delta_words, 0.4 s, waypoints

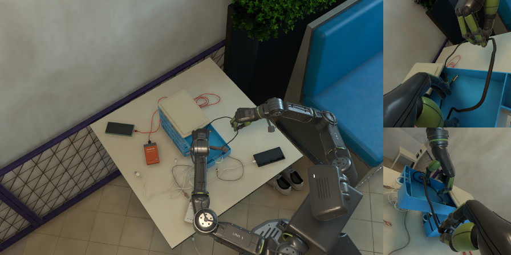R 173 1607 934, -32 95 0, -95 -32 0, 0, tips 14 40 125, 25 50 125, 6 51 126, -10 43 56, -22 42 51. L 16 1614 858, -6 99 11, -8 11 -99, 44, tips 15 -17 124, 23 -76 125, 6 -76 125, -10 -41 66, -21 -39 60. Base. Camera 1812, -2 86 50, 100 2 0

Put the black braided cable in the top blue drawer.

R left 5 up 26 near 2 tipright 2t502515495i498494498m500494497r500500500l500500500 L up 41 close 1t500499500i500500500m500499500r500500500l500500499 B500500500
